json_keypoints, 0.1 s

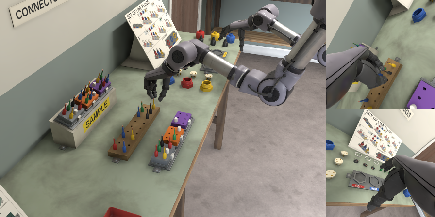R 514 -233 142, 23 0 -97, 97 -10 23, 96, tips 15 -12 123, 26 105 124, 5 106 125, -16 106 122, -40 102 103. L 560 306 105, 0 20 -98, -99 15 3, 16, tips 15 -31 124, 22 -62 125, 5 -62 125, -11 -40 66, -27 -38 59. Base. Camera -78 1185 786, 47 -68 -56, -82 -57 0
{"right": {"points": [486.2, -232.7, 258.4, 457.5, -227.1, 128.4, 569.9, -238.3, 154.8], "thumb": [15.0, -12.1, 123.1], "index": [25.9, 105.4, 124.4], "middle": [5.0, 106.3, 125.3], "ring": [-16.1, 106.2, 121.7], "little": [-39.7, 102.0, 103.2]}, "left": {"points": [560.1, 281.8, 222.9, 542.1, 308.8, 106.0, 577.8, 303.4, 104.8], "thumb": [15.1, -31.2, 123.9], "index": [21.8, -62.2, 125.5], "middle": [5.0, -62.4, 125.2], "ring": [-11.3, -40.4, 65.7], "little": [-27.0, -37.6, 59.1]}, "base": [0.0, 0.0, 0.000]}

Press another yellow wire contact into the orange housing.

{"right": {"points": [486.4, -233.0, 258.5, 457.6, -227.2, 128.5, 570.0, -238.3, 154.9]}, "left": {"points": [582.1, 258.5, 217.1, 571.9, 287.7, 99.7, 606.8, 277.4, 99.8], "thumb": [15.2, -30.6, 123.9], "index": [21.8, -62.7, 125.1], "middle": [5.0, -63.0, 125.3], "ring": [-11.6, -40.5, 65.2], "little": [-27.6, -37.4, 58.7]}, "base": [0.1, -0.1, 0.000]}
